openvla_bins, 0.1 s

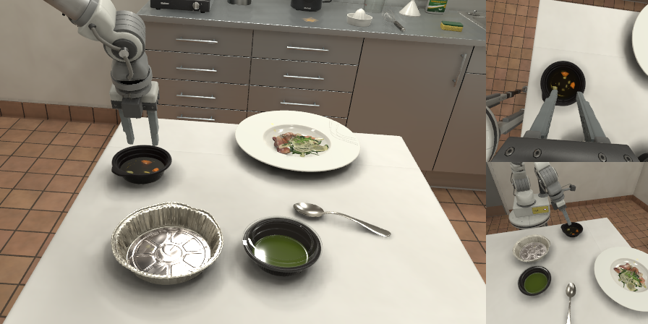R -202 -48 913, -5 63 78, 100 6 2, 38. Camera 555, 7 -85 -52

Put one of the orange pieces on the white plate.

126 127 136 122 131 131 121
